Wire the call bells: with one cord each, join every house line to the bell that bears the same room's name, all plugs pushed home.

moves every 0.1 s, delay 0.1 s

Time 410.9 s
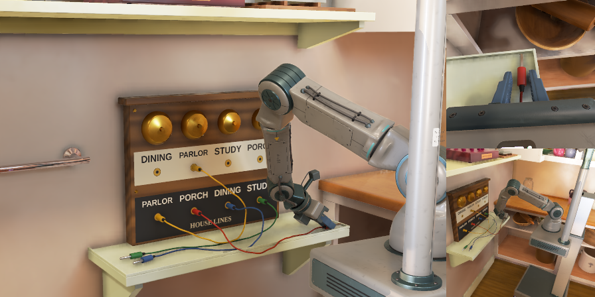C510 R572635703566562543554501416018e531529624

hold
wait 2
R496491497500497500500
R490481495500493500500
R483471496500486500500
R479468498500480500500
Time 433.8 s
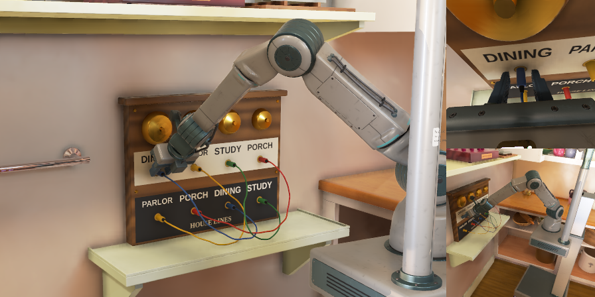C510 R452588667455558568584502554034e532504578

hold
hold
R504493495
R509485489
R516478479
R522476472499500500500
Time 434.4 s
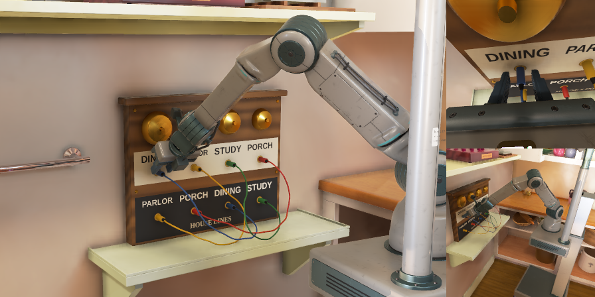C510 R454585665455558568584501554034e535501577

R529476465499500499500
R535479460498500499500
R535482460498499499500
R532485465
R524489474499500499500
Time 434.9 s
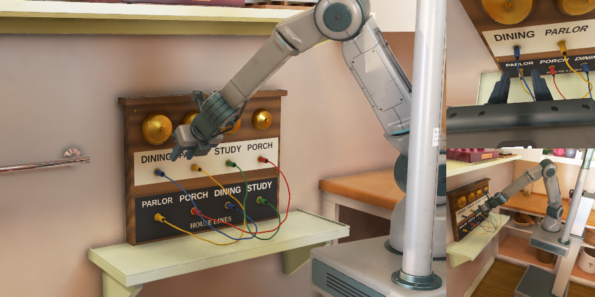C510 R469573646455560566583502555034e556485571

R516492482
R508496491
R503499497500500499500
hold
hold
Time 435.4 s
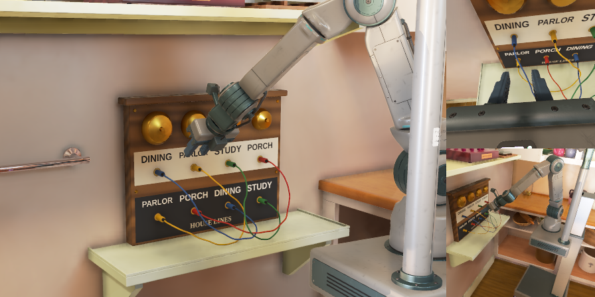C510 R477569638456561565583501555034e567480571

hold
hold
hold
hold
hold
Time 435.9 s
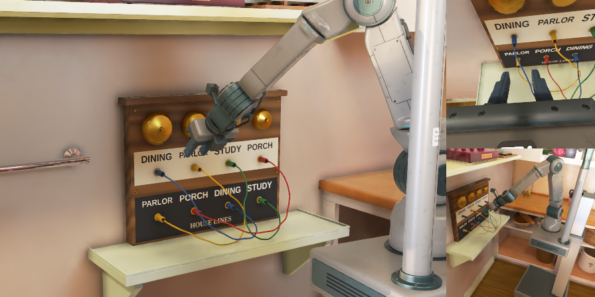C510 R477569638456561565583501555034e567480571

hold
hold
hold
hold
hold
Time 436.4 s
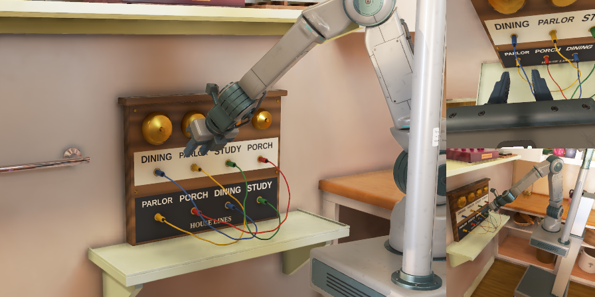C510 R477569638456561565583501555034e567480571

done
